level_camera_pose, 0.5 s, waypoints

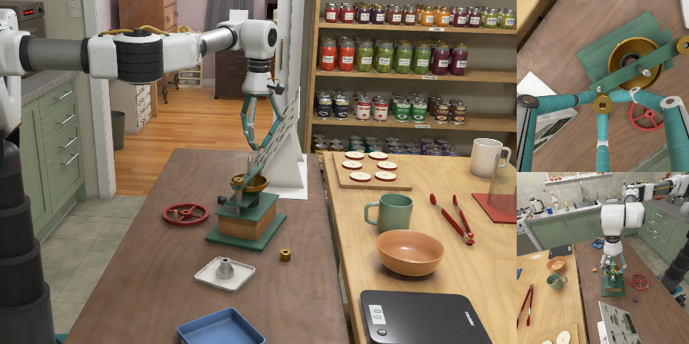R 10 475 1408, 0 100 0, -98 0 -20, 21, tips 0 -17 198, 14 8 198, -15 9 199. Base. Camera 700, 1 37 93, 100 -3 0
R502619602500600500402500480021t500500500i500500500m500500500 B500500500

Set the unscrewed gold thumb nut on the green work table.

R485611584500600500410500543007t500512496i482493493m521487491 B500499500
